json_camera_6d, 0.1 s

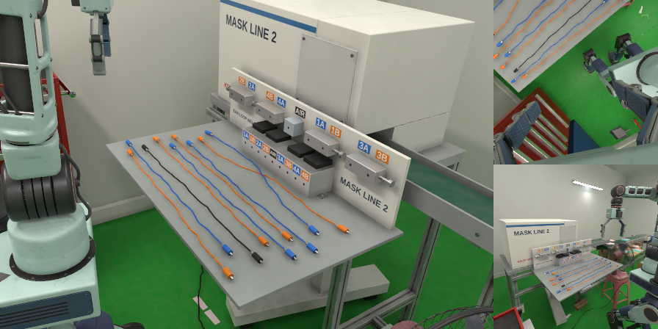R -326 -226 1036, -6 88 47, 18 47 -86, 138. Base. Camera 696, 5 -88 -48
{"arm": {"position": [-0.326, -0.226, 1.036], "rotation": [0.981, -0.032, 0.190, 0.183, 0.474, -0.861], "gripper": 0.138}, "base": [0.000, 0.000, 0.000]}

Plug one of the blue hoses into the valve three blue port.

{"arm": {"position": [-0.326, -0.226, 1.036], "rotation": [0.981, -0.032, 0.190, 0.182, 0.474, -0.861], "gripper": 0.138}, "base": [0.011, 0.035, 0.029]}
